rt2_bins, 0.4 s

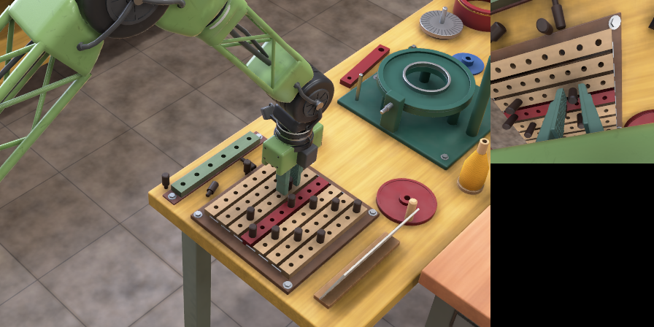R 906 -150 28, 0 0 -100, 100 0 0, 23. Camera 75 -783 1134, 53 47 -71, 69 -72 4

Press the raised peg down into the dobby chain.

0 128 128 139 128 128 128 200
